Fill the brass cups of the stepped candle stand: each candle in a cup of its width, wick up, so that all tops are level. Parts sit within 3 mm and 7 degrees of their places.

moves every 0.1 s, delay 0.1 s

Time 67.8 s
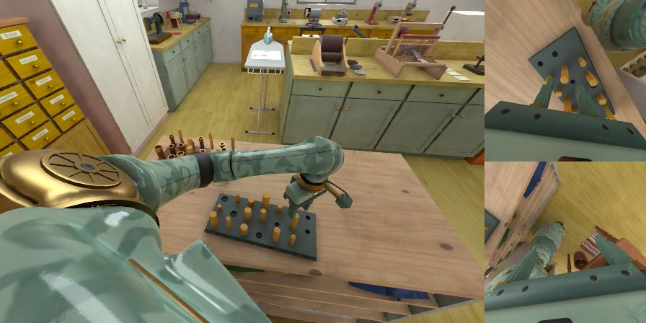C544 R617564219500600500570500429110e615521148 L547623323499600500413500450043e478587332

L500502500500500500500
hold
hold
hold
L499506501
L499512501
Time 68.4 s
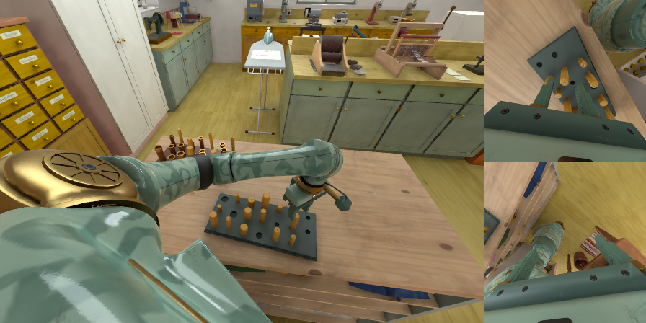C544 R617564219500600500570500429110e615521148 L547624322499600500413500450043e478588331

L499517500
L499518500
L499514500e498512489
L500508500
L500503500
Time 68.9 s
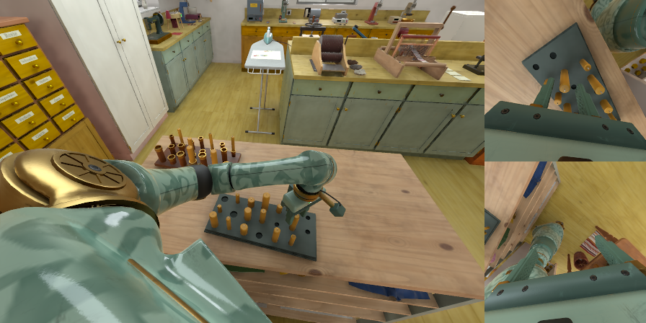C544 R617564219500600500570500429110e615521148 L547632323499600500413499450043e476594327

hold
hold
L500500500500500500460
L500500500500500500460
L500499500500500500473
